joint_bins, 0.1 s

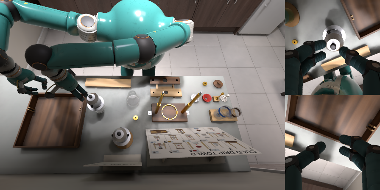R joints 104 115 -68 113 110 -94 85, 391 -440 209, 0 -1 -100, 51 -86 1, 23, tips 0 -21 145, 12 20 147, -12 19 147. L joints 147 2 -80 45 -66 100 -45, 425 -214 263, 2 6 -100, -50 -87 -6, 22, tips 0 20 146, 12 -19 146, -12 -19 146. Torso joints 392. Base. Camera 655 71 812, -41 -1 -91, -7 100 2

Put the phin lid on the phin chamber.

done
